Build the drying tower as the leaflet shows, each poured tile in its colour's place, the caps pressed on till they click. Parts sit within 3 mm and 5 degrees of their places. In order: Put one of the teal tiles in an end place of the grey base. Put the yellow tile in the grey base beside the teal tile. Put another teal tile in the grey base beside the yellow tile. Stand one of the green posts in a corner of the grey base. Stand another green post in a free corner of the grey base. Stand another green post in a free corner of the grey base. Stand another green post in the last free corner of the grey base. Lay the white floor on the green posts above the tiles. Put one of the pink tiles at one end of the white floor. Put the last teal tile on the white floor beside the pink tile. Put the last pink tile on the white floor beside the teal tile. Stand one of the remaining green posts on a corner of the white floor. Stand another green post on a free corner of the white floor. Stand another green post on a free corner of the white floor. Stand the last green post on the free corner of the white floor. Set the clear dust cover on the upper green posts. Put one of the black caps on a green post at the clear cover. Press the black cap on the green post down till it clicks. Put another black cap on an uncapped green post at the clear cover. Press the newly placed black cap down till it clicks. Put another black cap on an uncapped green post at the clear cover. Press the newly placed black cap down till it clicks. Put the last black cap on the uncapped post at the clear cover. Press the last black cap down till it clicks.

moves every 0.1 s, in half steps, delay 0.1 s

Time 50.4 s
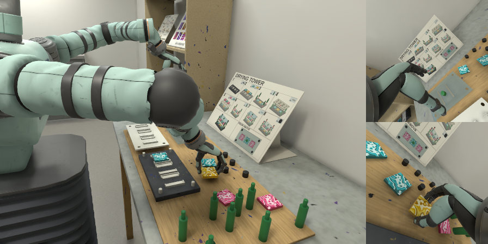C522 R518600407500600501599500516045t513510604i520568605m505567605e495523335 L491544471500600500407500463081t513510603i518411604m503410605e418504517

R412474516500482500500
R410478516498482500500
R410484516498482500500e502494520
R414494514500482500500e503498525
R426500512500484502500
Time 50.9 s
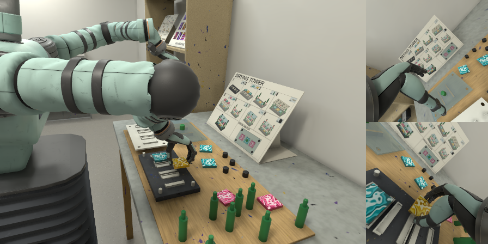C522 R496597411501600500595499531045t513510604i520567605m505567605e495521339 L491544471500600500407500463081t513510603i518411604m503410605e418504517

R451510508500490502500
R475514505500494500500
R488510501
hold
hold
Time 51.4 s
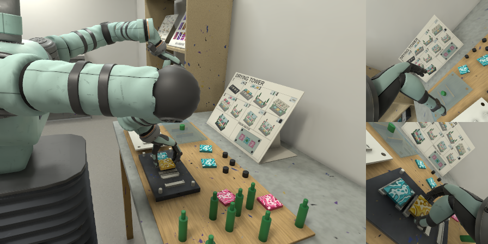C522 R489600412501600500593499536045t513510604i520567605m505567605e495524342 L491544471500600500407500463081t513510603i518411604m503410605e418504517

hold
hold
Rt500521497i500490499
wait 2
R498504500
R498512500500498500500
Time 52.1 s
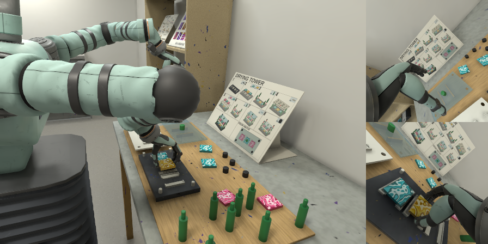C522 R489600412501600500593499536045t512510605i520567605m506568605e495525342 L491544471500600500407500463081t513510603i518411604m503410605e418504517

R498512500
R500506498
R498502498
hold
R498498500
Rt503521497m499490498
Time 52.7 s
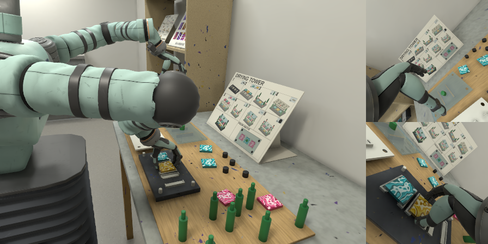C522 R489602412500600500593500537045t512510605i520567605m506568605e495526342 L491544471500600500407500463081t513510603i518411604m503410605e418504517

Rt502516498i499493499m499492498
Rt501505500i500498500m500497500
R498496500t500499500i500501500m501500500
Rt500499500i500501500m501501500
Rt500499500i500502500m500502500
R498496498t500498500i500503500m500503500
R498492498t500495500i500506500m500506500
R500478500m500505500
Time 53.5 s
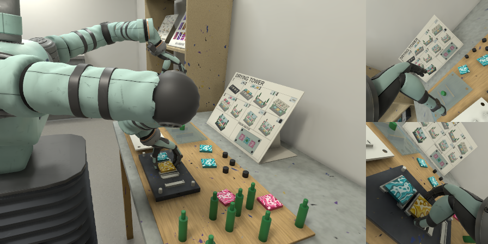C522 R489602412500600500593500537053t512506605i520572605m506572605e495526342 L491544471500600500407500463081t513510603i518411604m503410605e418504517

R506466503500502500500
R527460511500508500500
R550462522500514500500
R571474530500518500500
R584488536500520500500e501494528
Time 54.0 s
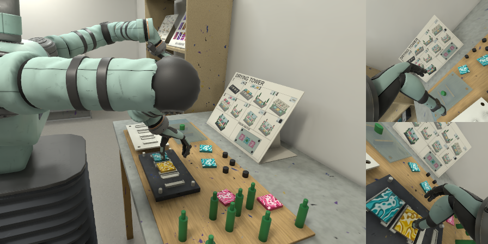C522 R502593417500600500597500526059t512503605i520575605m506575605e495520343 L491544471500600500407500463081t513510603i518411604m503410605e418504517

R588500536502522500500e500504538
R586510536502522498500t500501500
R581520533500520498500
R571526528500518498500
R546526517502512498500
